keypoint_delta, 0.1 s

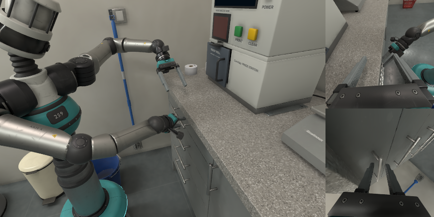R 51 516 709, 48 50 73, -60 79 -15, 34. L 36 340 744, 33 64 -69, -91 1 -42, 80. Camera 551, -4 52 85, 100 7 0

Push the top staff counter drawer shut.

R499494496502498499502499500 L500500500500500500500500500
